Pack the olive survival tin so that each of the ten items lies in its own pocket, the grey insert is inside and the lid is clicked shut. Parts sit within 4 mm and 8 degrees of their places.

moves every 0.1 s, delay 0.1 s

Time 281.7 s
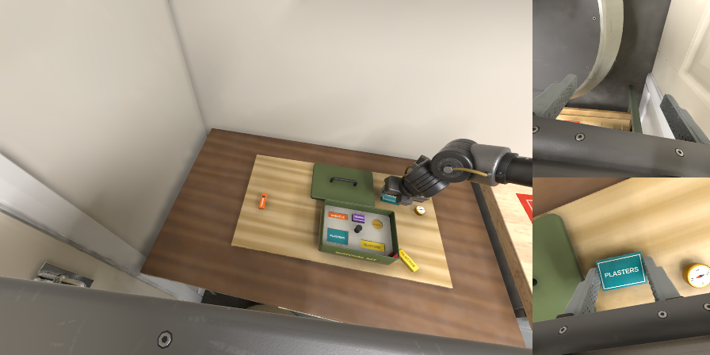C555 R602671347510594532596500471057e632570289 L431778243501600509406498533110e430645233

R498480499
R493464495500499500500e507476499
R485457489500498500500e506472500
R473457481500498500500
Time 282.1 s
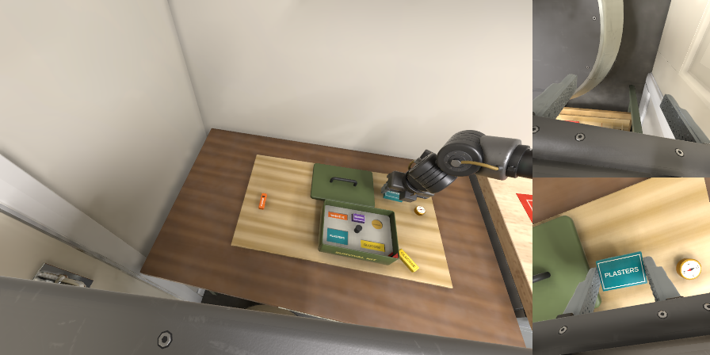C555 R601662346509594533596500471057e634566289 L431777243501600509406498533110e429645232

R462467473500498500500
R454480467500498500500
R451492464499498500500
R448500463499497500500
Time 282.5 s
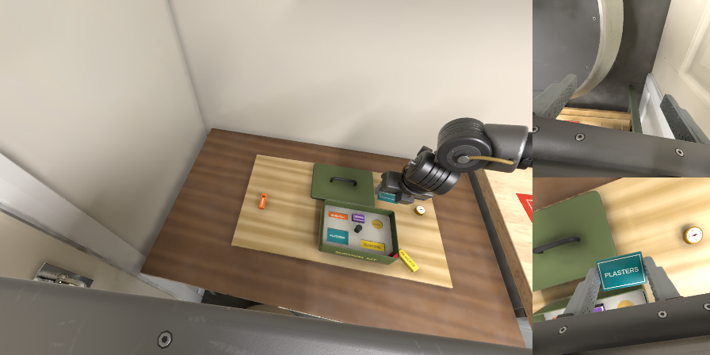C555 R584651334509594533597500474057e631559293 L431777243501600509406498533110e429645232

R448504463e461502535
R448505463500497500500e449497540
R450505464e436490544
R451505465499498500500e426488543
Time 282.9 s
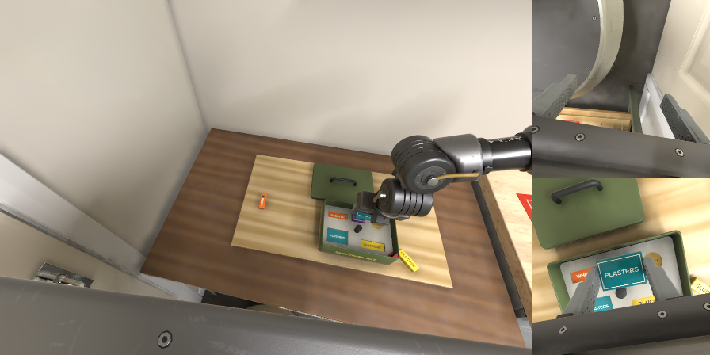C555 R567652322507594534597501478057e619559303 L431777243501600509406498533110e429645232

R454505467499498500500e418487538
R465504474e431492526
R476502482500499500500
R489501490
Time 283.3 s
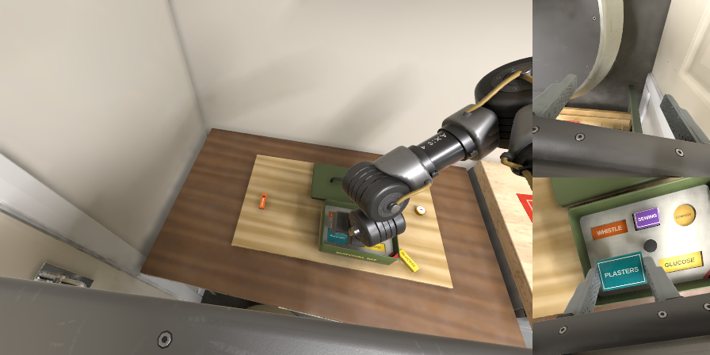C555 R552654311507594533598500480057e591555317 L432778243502600509406499533110e430645232

hold
hold
R500501500
hold
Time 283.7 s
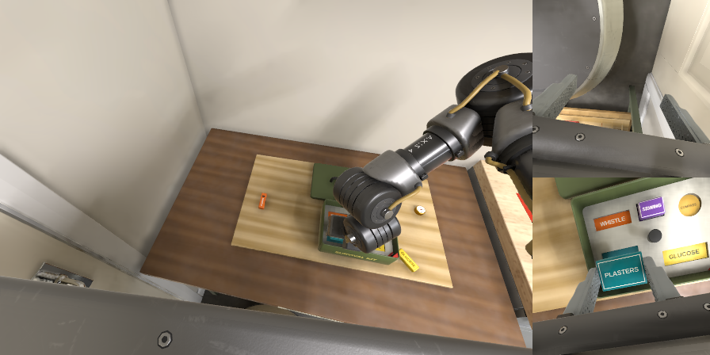C555 R550654309506594533598500480057e584556319 L431777243501600509406498533110e429645231

R499504501
R500510504
R501516505
R502519505
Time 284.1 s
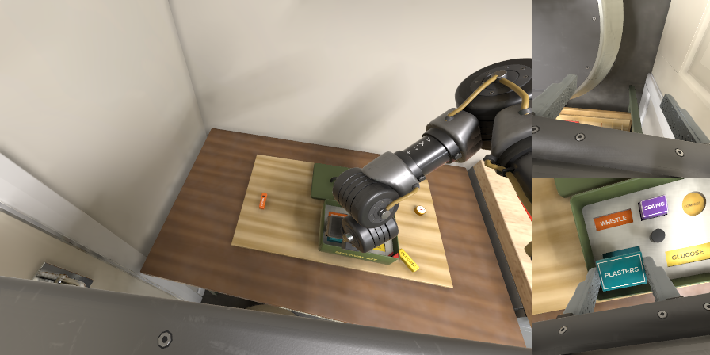C555 R550656310507594533598500480057e586557319 L431777243501600509406498533110e429645232

R501517503
R500513502
R500508500
R500504500
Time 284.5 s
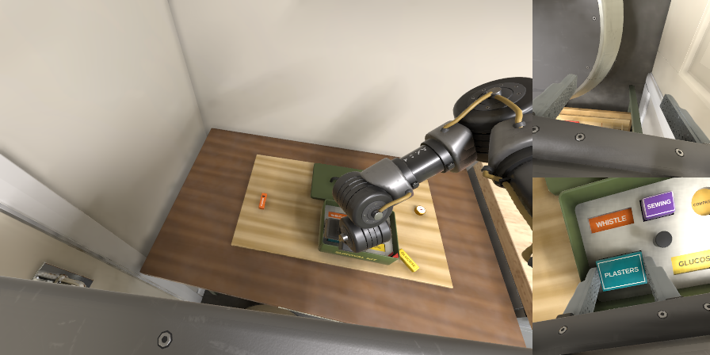C555 R550662311507594533598500480057e588563317 L431777243501600509406498533110e429645231

hold
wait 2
R500500500500500500505
hold
hold
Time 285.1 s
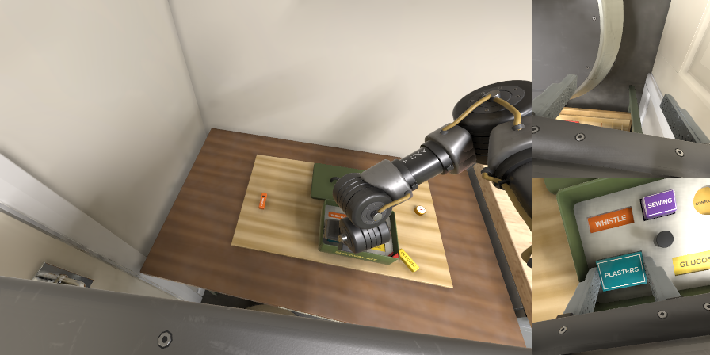C555 R550663311507594533598500480057e589564317 L431777243501600509406498533110e429645231

hold
R499495499
R499487498
R505475498
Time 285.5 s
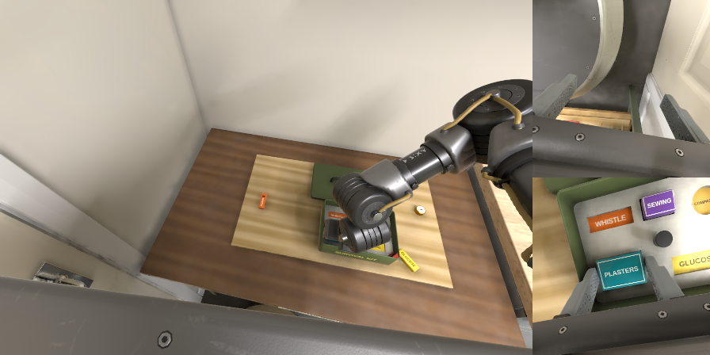C555 R550662311506594533598500480062e588564317 L431777243501600509406498533110e429645231

R516465499
R532466504500500500484
R546477510e566474475
R556491515499500500500
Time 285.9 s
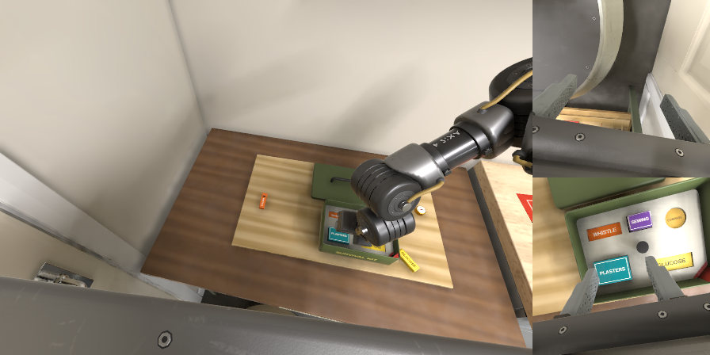C555 R560650312506594533598500480054e602552314 L431778243502600509406499533110e430645232

R560500517
R560504518
R559506518
R558506519e553502446
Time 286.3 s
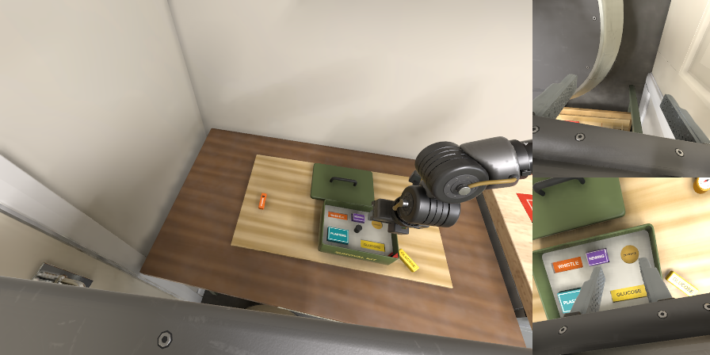C555 R580650318506594532598500480046e624551299 L431777243501600509406498533110e429645232

R558507519
R559508519
R559509519
R556512519
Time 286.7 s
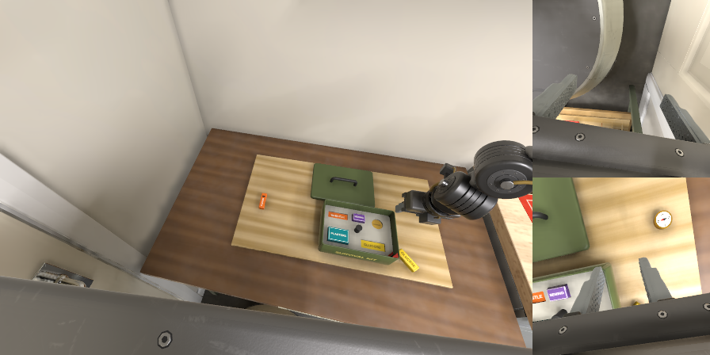C555 R602653325506594532598500480046e642553280 L431777243501600509406498533110e429645232

R551517518
R540520515e507516485
R524520511e502515494
R511515506 Le500500500
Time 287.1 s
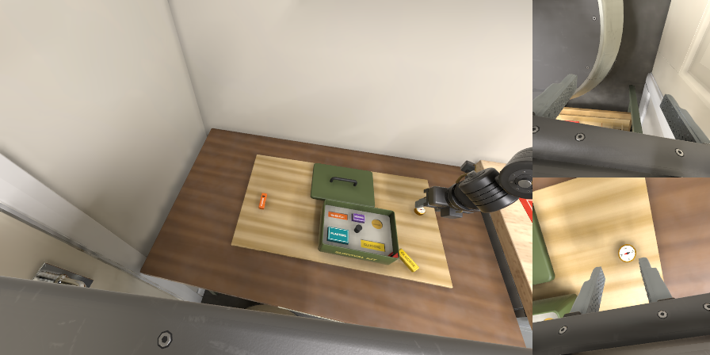C555 R621661332506594532598500480046e648558270 L431778243501600509406498533110e429645232

R503508503
hold
hold
hold
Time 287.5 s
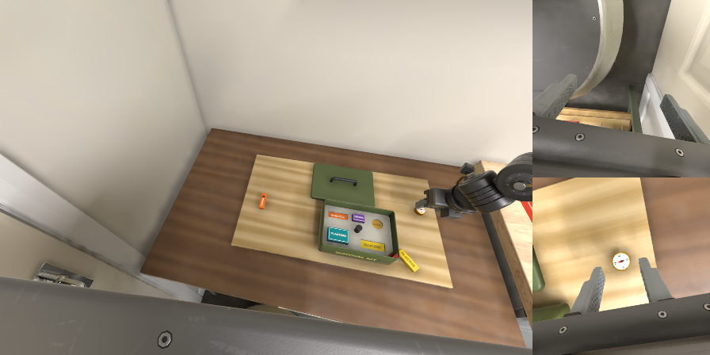C555 R622663333506594533598500480046e647559270 L431777243501600509406498533110e430645232

R499500500500499500500
hold
R500503501
R501509503
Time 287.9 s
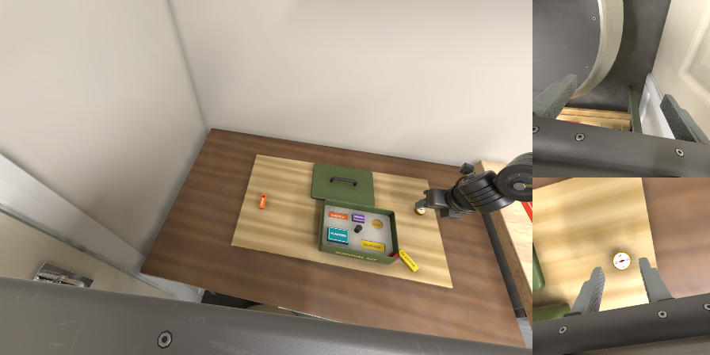C555 R621663333506594533598500481046e647559270 L431777243501600509406498533110e429645232

R501515505
R501519506
R501517506
R501513504
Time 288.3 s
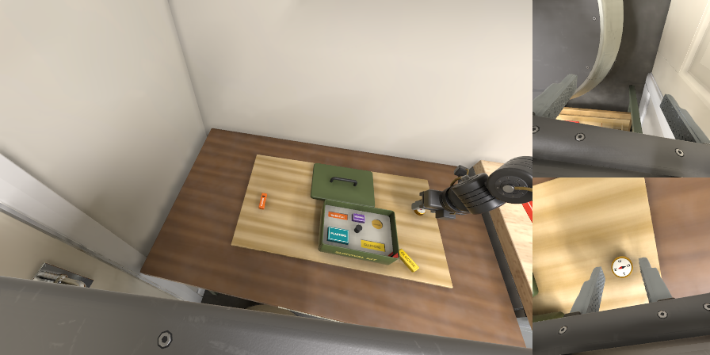C555 R622669335506594532598500481046e645563273 L431777243501600509406498533110e429645232

R500506503
hold
R500500500
R500500500500500500482
hold
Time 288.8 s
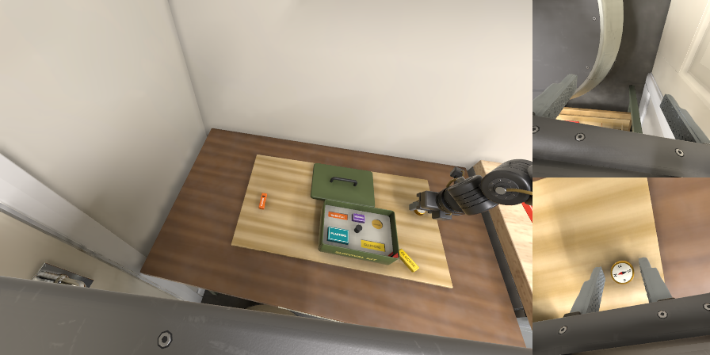C555 R622671336506594533598500481046e645564274 L431777243501600509406498533110e429645232

R500500500
hold
hold
R500500500500500500497
hold
R500500500500500500496
R500500500500500500508
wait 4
R500492500
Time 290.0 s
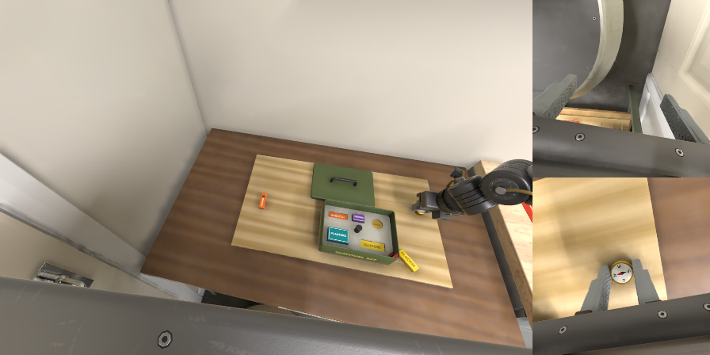C555 R622671336506594533598500481029e645564274 L431777243501600509406498533110e429645232

R499483499
R493471497
R485464494
R473463489e502479500
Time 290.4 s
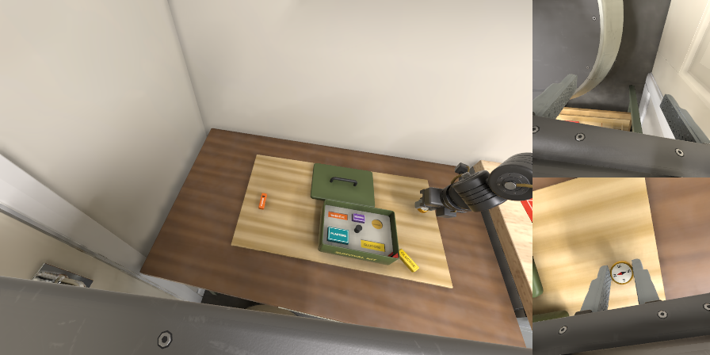C555 R620664335506594533598500481029e646561272 L431777243501600509406498533110e429645232

R463468485
R455478481
R451487480500501500500
R449493479
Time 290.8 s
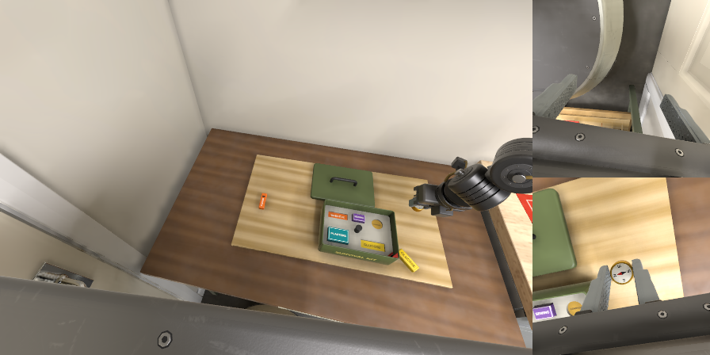C555 R604652328506594533598500481029e645555276 L431778243501600509406498533110e430645233

R449497479e476499535
R452500480 Le499500497
R456503482
R468506488
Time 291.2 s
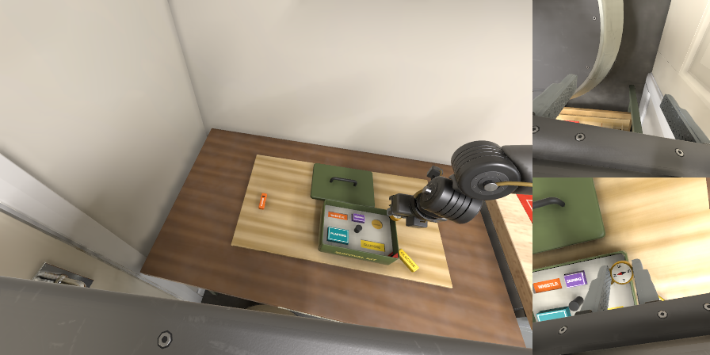C555 R586652320506594533598500480029e635555289 L431777243501600509406499533110e430645232

R480508493
R492507497
hold
hold
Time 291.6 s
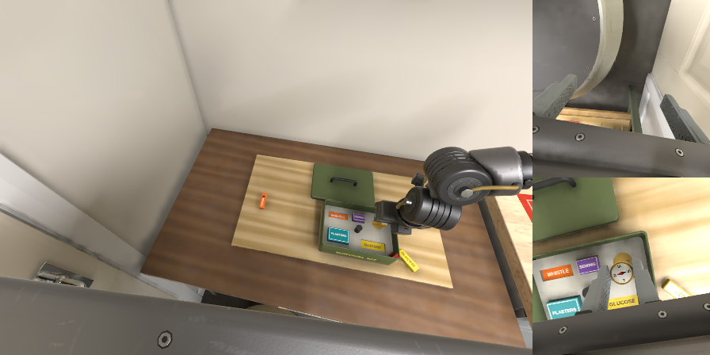C555 R581654318506594533598500480029e630557294 L431777243501600509406498533110e429645232

hold
hold
hold
R501507503
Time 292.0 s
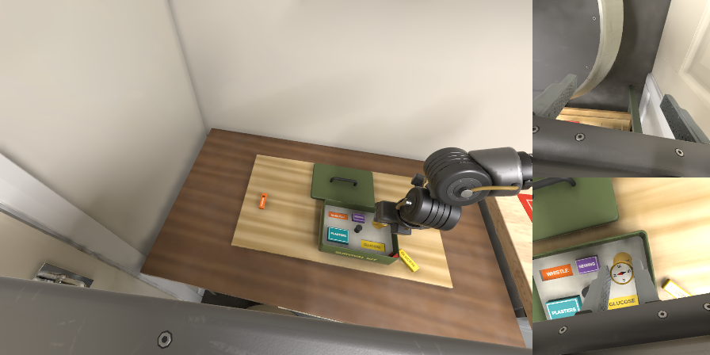C555 R581654319506594533598500480029e630558294 L431777243501600509406498533110e430645232

R501514505
R501518506500501500500
R501517504
R500514503
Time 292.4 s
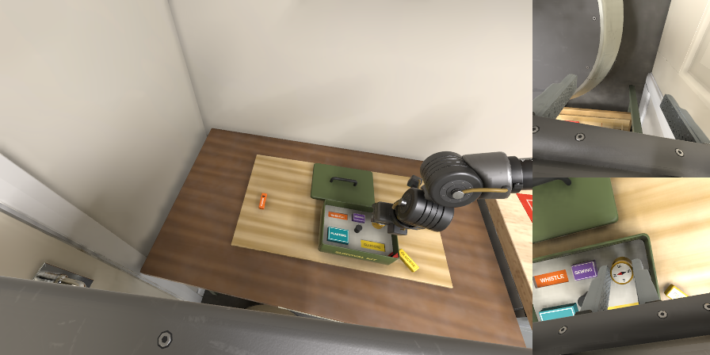C555 R581659320507594533598500480029e630561294 L431777243501600509406498533110e429645232

R500511500
R500506500
hold
hold
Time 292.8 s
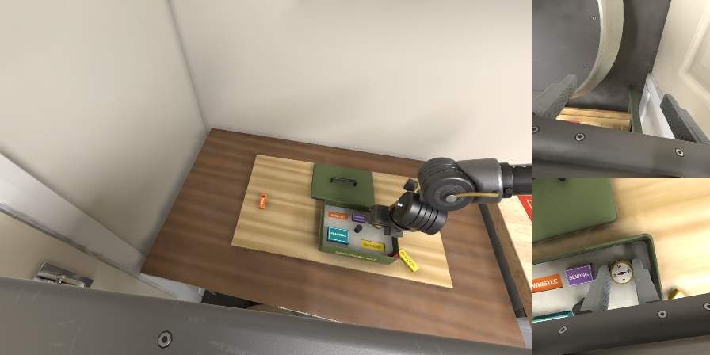C555 R581663321507594533598500480029e630564293 L431777243501600509406498533110e429645232

hold
R500500500500500500513
hold
hold
hold
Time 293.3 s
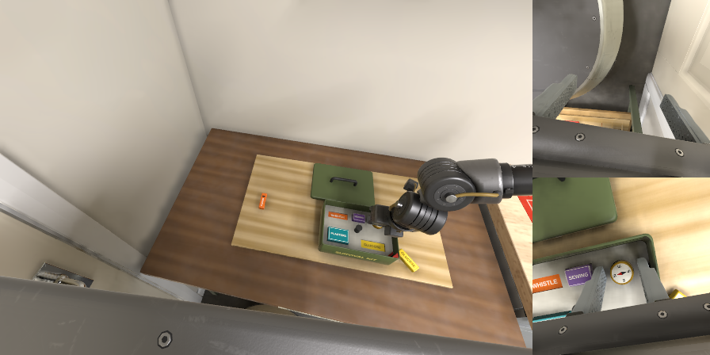C555 R581663321507594533598500480042e630565293 L431777243501600509406498533110e429645232

R499495499
R499487498
R491477498
R477472501e476477525
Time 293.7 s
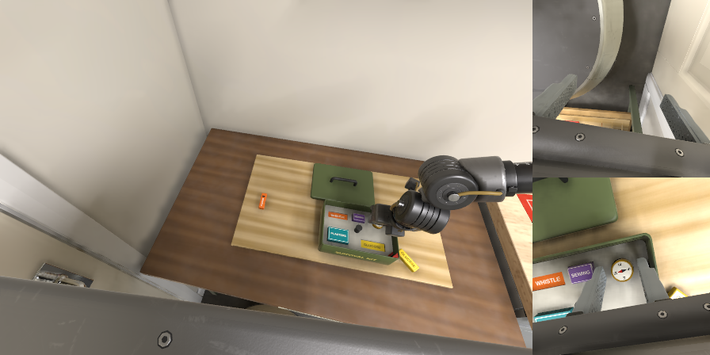C555 R581660320507594533598500480042e630563293 L431777243501600509406498533110e429645232

R460474505500499500492
R448483510
R442492512
R441499514
